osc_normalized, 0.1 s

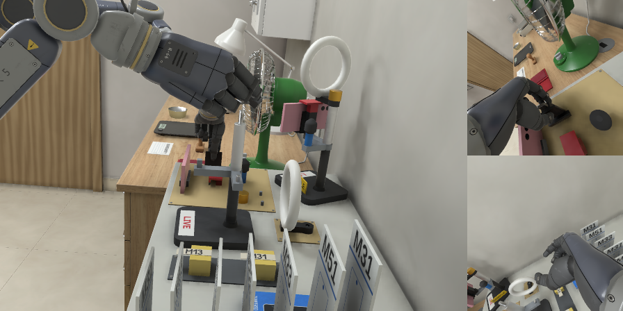R 633 -70 326, 36 78 -50, 91 -42 0, 23, tips 15 20 125, 15 73 126, 7 44 74, -10 40 66, -21 39 59. L 506 387 53, 0 0 -100, 23 -97 0, 17, tips 15 -30 125, 24 -61 126, 7 -62 125, -10 -40 66, -21 -39 60. Camera 734 -658 453, -15 92 -35, 98 20 9

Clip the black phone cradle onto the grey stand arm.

[0.000, 0.000, 0.000, 0.000, 0.000, 0.000, 0.51, 0.000, 0.000, 0.000, 0.000, 0.000, 0.000, 0.000, 0.000, 0.000, 0.000, 0.000, 0.000, 0.000, 0.000, 0.000, 0.000, 0.000, 0.000, 0.000, 0.000, 0.000, 0.99, 0.002, -0.035, -0.011, 0.001, -0.017, -0.006, 0.000, 0.013, -0.004, 0.000, 0.000, 0.000, 0.000, 0.000, 0.000]
